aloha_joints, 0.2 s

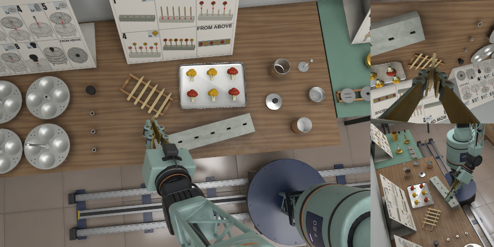R joints 19 39 128 63 -37 16, 677 -419 977, 25 -66 -71, 92 -7 39, 9. Torso joints 157. Base. Camera 578 -310 1807, -1 -13 -99, -99 10 0
[0.335, 0.677, 2.228, 1.103, -0.653, 0.282, 0.05, 0.157, 0.000, 0.000, 0.000]

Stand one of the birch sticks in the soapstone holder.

[0.249, 0.725, 2.237, 1.203, -0.807, 0.176, 0.04, 0.157, 0.000, 0.000, 0.000]
